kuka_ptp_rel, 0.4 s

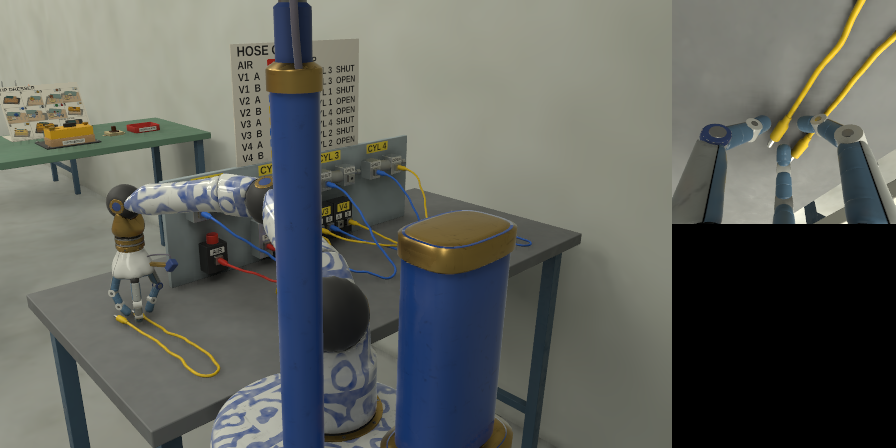R joints -154 -74 -104 69 -70 83 -60, 639 66 21, 0 0 -100, -16 99 0, 35, tips 0 -26 147, 22 13 146, -22 13 146. Torso joints 507. Base. Camera -561 534 647, 71 -62 -33, -66 -75 0

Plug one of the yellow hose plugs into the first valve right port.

PTP_REL {A1 -0.32, A2 -0.41, A3 -1.25, A4 -0.04, A5 0.16, A6 -1.22, A7 -0.08}
GRIP(35.5)
